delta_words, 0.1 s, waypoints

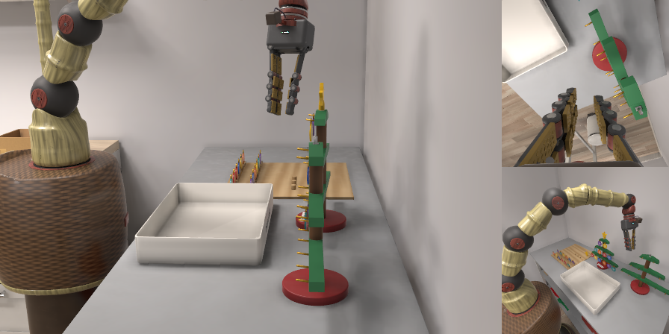R 63 191 1207, -14 95 -28, 87 -2 -50, 24. Base. Camera 1410, -1 26 97, 100 3 0

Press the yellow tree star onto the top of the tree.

R left 3 down 21 away 57 tipaway 2 cw 17 tipright 4 B500500500
